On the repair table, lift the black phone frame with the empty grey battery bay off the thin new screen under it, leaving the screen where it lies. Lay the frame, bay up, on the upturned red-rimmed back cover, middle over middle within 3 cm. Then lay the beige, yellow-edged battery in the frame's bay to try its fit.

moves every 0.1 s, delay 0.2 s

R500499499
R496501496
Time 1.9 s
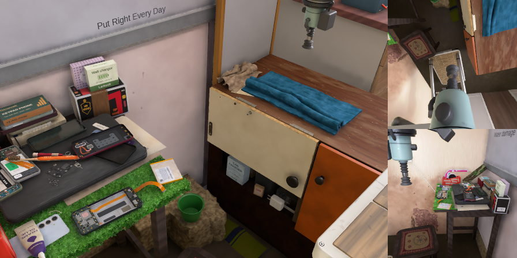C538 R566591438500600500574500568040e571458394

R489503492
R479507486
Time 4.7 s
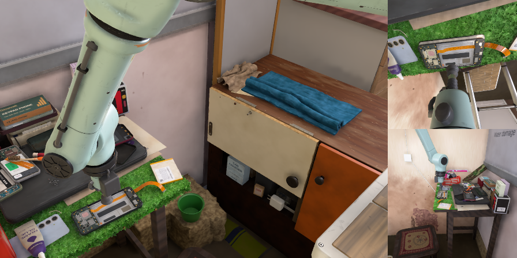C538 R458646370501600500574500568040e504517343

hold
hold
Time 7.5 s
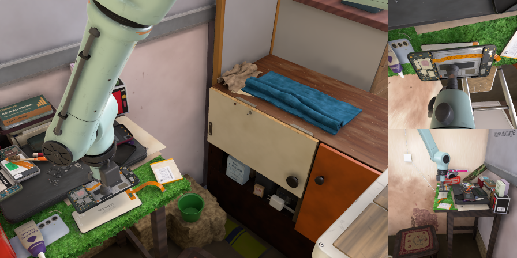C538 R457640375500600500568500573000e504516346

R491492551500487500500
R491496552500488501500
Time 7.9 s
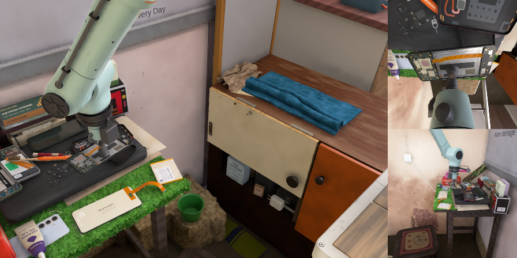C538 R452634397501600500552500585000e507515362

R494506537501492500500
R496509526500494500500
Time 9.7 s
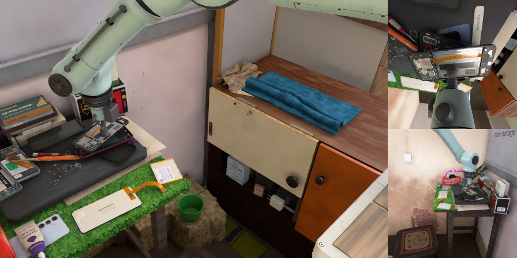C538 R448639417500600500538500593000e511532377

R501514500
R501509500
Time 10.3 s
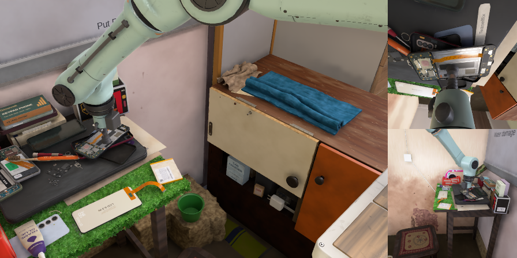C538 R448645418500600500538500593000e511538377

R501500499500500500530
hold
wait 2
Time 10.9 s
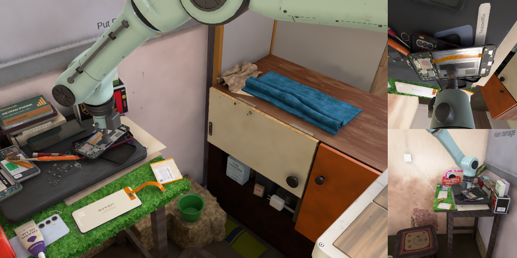C538 R448646418500600500538500593040e511538377

R501494499
R502487499
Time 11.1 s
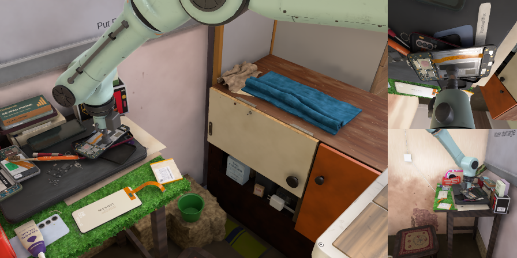C538 R448646418500600500538500593040e511538377

R508481497
R519479492
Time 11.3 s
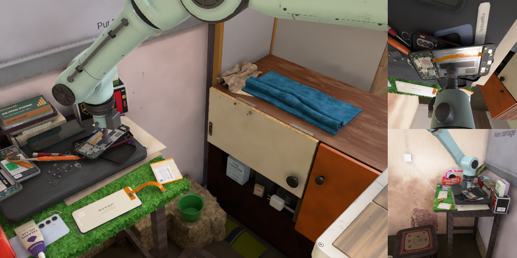C538 R448644418500600500538500593040e511537377

R530483486
R541489482
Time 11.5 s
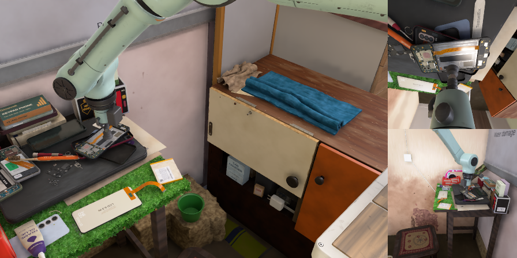C538 R451640417500600500538500593040e511532377

R547494480
R549499479
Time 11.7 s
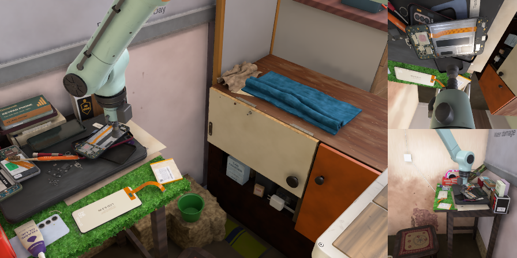C538 R458637413500600500538500593040e512522376

R547505480
R543510482
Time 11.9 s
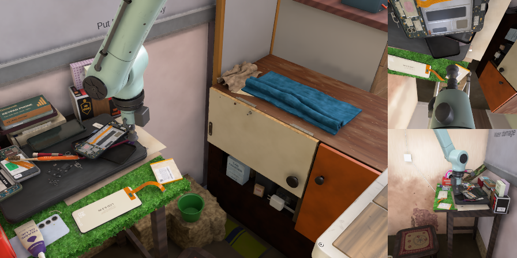C538 R466636410500600500538500593040e513512375

R533516486
R519520492
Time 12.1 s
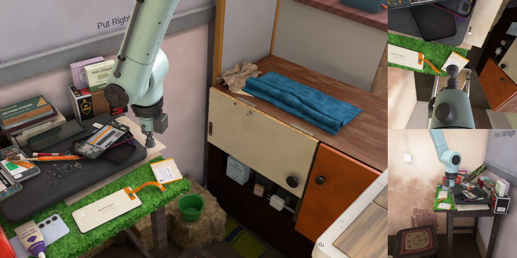C538 R479638405500600500538500593040e514507373

R508519496
R503513498
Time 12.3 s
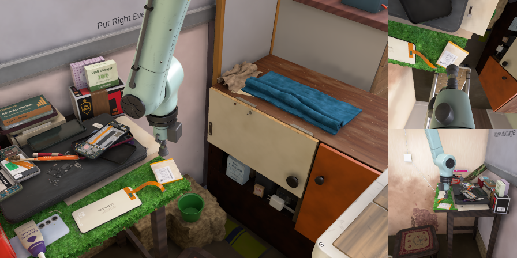C538 R486642402500600500538500593040e513507373

R501506499
hold
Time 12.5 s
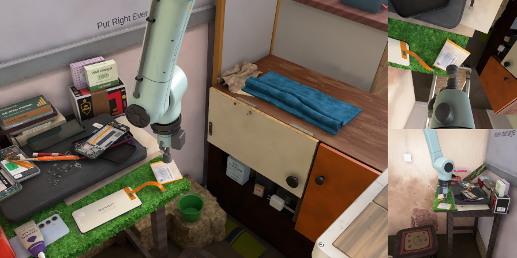C538 R487646402500600500538500593040e513510373

hold
hold
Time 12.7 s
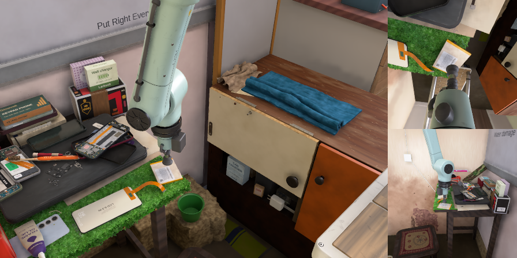C538 R487648402500600500538500593040e512512373

R501508500500500500460
R501517500
R501516500
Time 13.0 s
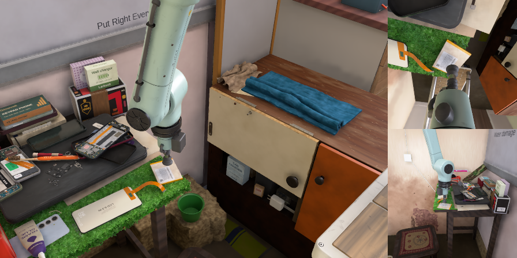C538 R487648402500600500538500593040e512512373

R501511500
R500505500
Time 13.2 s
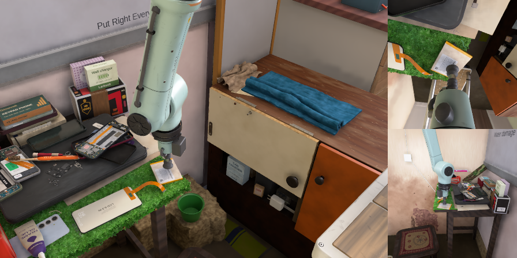C538 R487651402500600500538500593040e512516374

hold
hold
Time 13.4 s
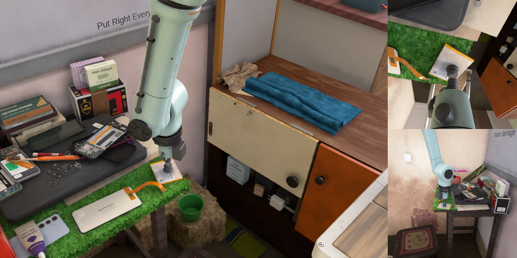C538 R487654402500600500538500593000e511518374

R501491499
R500481500500501500500
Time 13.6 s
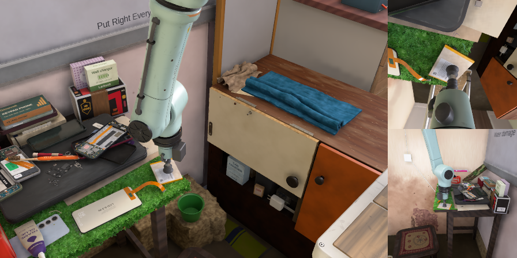C538 R487655402500600500538500593000e511519374

R497470501500505500500
R494464502500510500500
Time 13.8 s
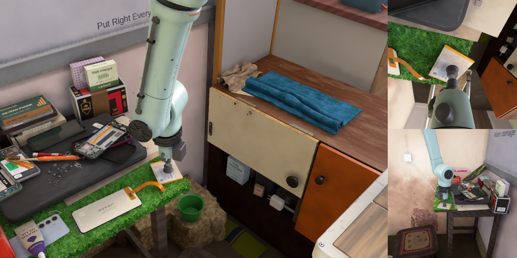C538 R487653402500600500538500593000e511517374

R488467506500515500500
R481473510500518500500
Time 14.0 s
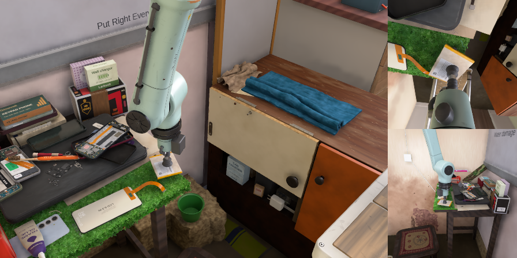C538 R486647402500600500541500591000e512512373

R474481513500519500500
R471487514500519500500
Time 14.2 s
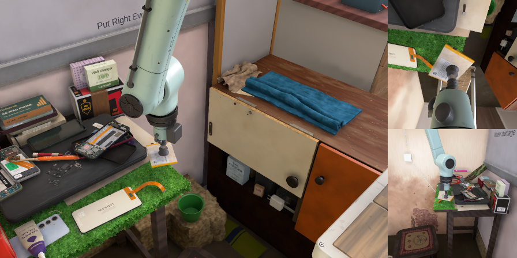C538 R484640403500600500551500586000e513507372

R470492515500519500500
R469495515500519500500
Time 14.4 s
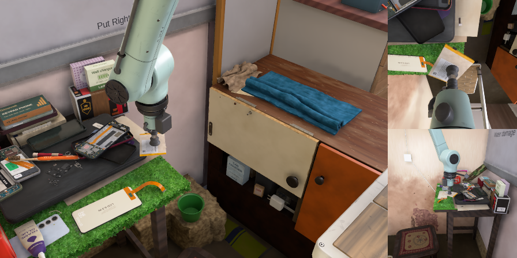C538 R480636406500600500560500580000e513506371

R469498515501519500500
R469499515501519501500
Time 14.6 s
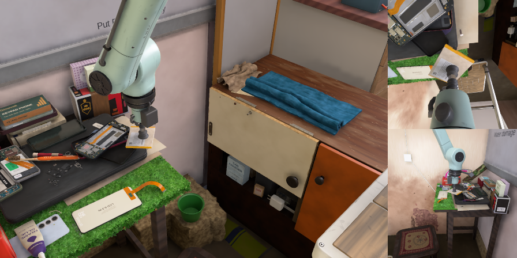C538 R473634409500600500571500570000e512509371

R469502515500519501500
R470505516500518501500
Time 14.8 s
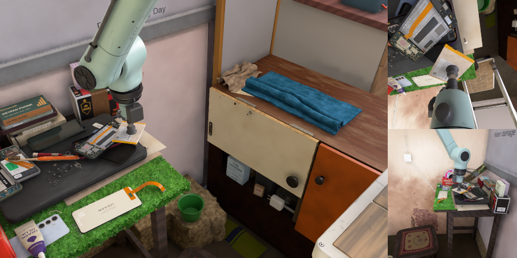C538 R464633413501600500583499555000e510515370

R476511513500514501500
R482515509500510500500
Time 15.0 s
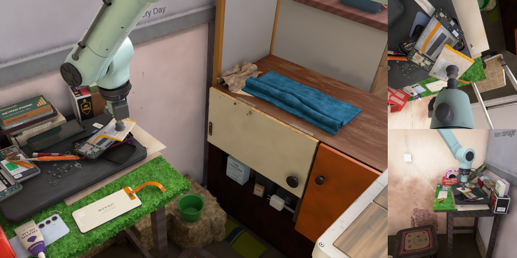C538 R457634416500600500591500542000e509522371

R491513504500506500500
R498508501
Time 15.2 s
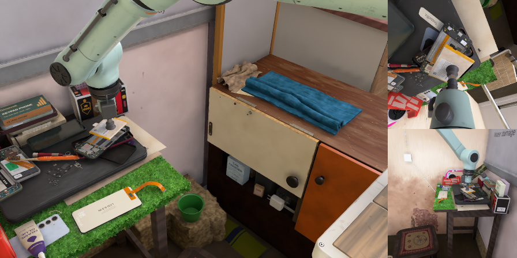C538 R451636419500600500595500532000e509530372

R500503500
hold
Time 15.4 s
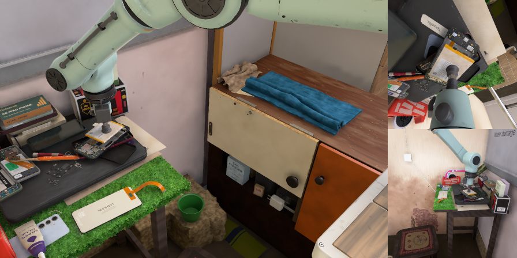C538 R449640420501600500596500527000e509537372

hold
hold
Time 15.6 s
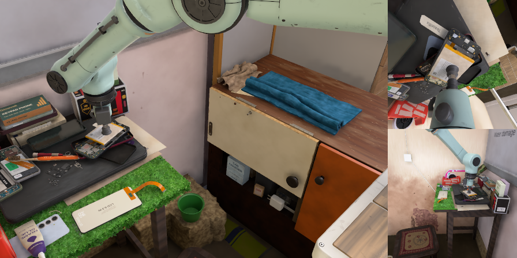C538 R448641421500600500596500527000e509538373

hold
R501498500
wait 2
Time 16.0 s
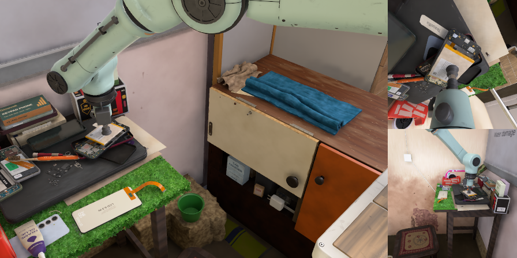C538 R448641421500600500596500527000e509538373

R501499500
hold
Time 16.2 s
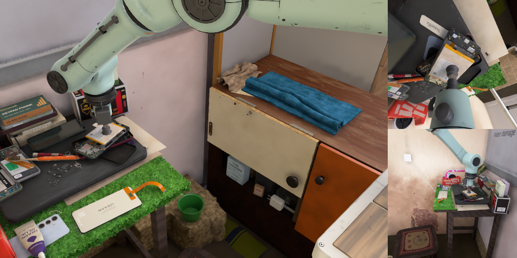C538 R449641421500600500596500527000e509538373

hold
R500503500
R500507500
R500507500
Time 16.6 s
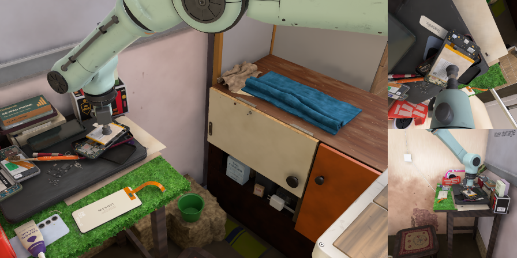C538 R449641421500600500596500527000e509538373

R500504500
R500503499
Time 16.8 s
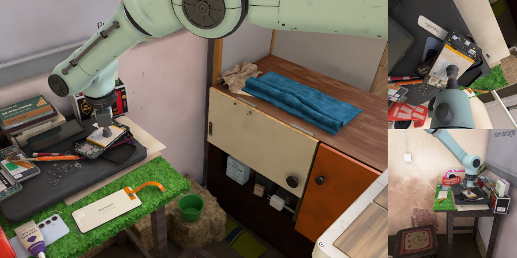C538 R448643421500600500596500527000e509540373

R500502499
hold
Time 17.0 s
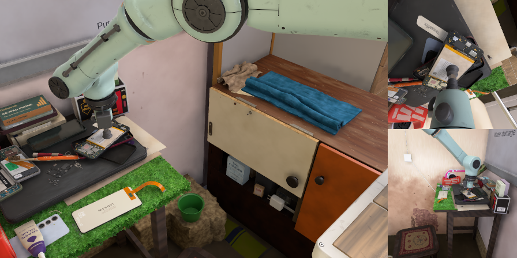C538 R448644421500600500596500527000e509542373

hold
R501500499500500500530
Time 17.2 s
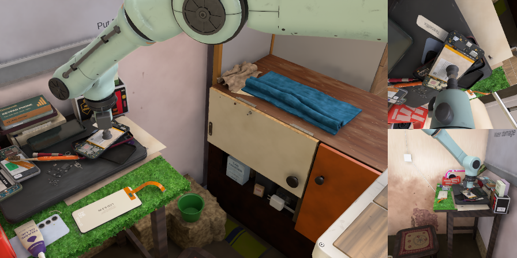C538 R448644421500600500596500527000e509542373

hold
hold
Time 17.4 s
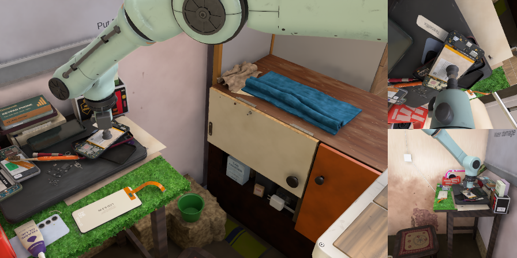C538 R448645421500600500596500527000e509542373

R500500500
hold
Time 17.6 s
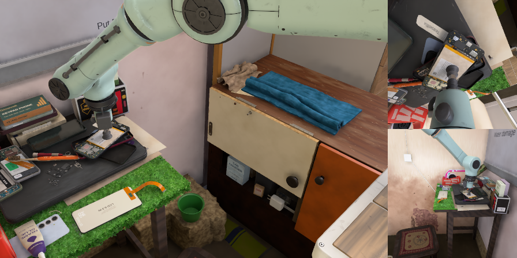C538 R448645421500600500596500527040e509542373

hold
R501495499
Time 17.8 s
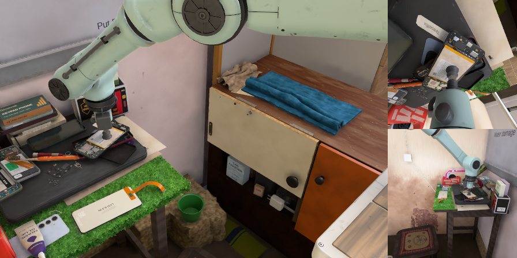C538 R448645421500600500596500527040e509542373

R502488499
R504477498
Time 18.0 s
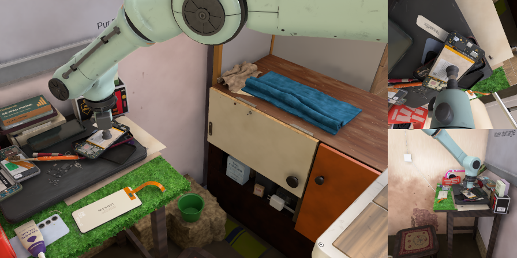C538 R448645421500600500596500527040e509542373

R507467496
R512460493
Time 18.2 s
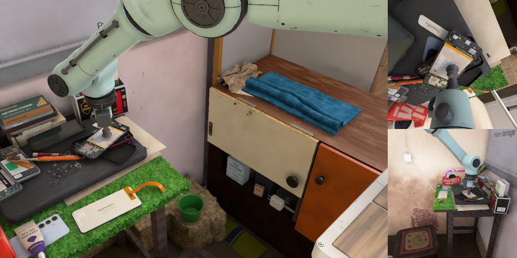C538 R449641421500600500596500527040e509540373

R518457489
R522460487
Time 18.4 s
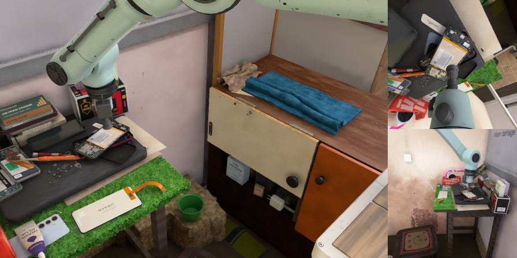C538 R450636420500600500596500527040e509531372

R525467486
R522476487
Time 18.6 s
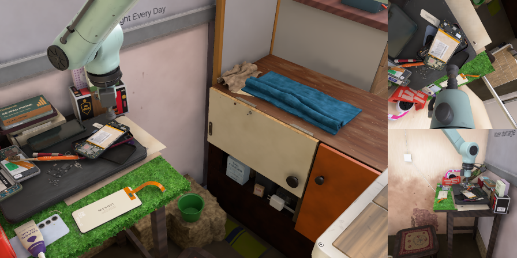C538 R455624417500600500596500527040e509519370

R516484490
R511492494
